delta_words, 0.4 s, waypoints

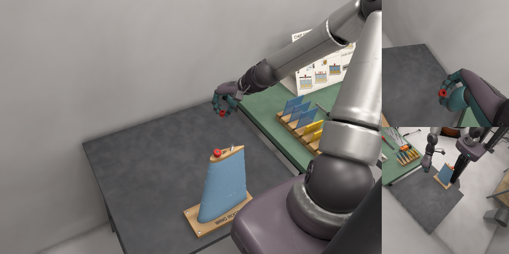R 143 721 799, 0 100 1, -78 0 63, 13, tips 15 33 124, 24 63 125, 7 60 125, -10 43 56, -22 42 51. Base. Camera 1041, 3 71 71, 100 -4 0

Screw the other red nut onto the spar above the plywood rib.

R left 11 up 46 near 36 ccw 35 close 13t501512496i499493498m500494498r500500500l501499501
